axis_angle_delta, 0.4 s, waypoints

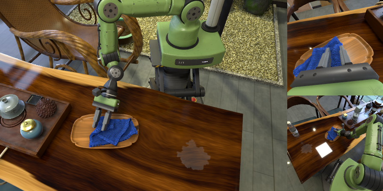R 376 -380 47, 76 -33 -56, -40 -92 0, 30. Camera 805 -226 809, -60 4 -80, 6 100 0

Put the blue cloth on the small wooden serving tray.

position: -0.9 0.0 3.0; rotation: -0.53 -0.62 -0.58 0.6; gripper: 8.0
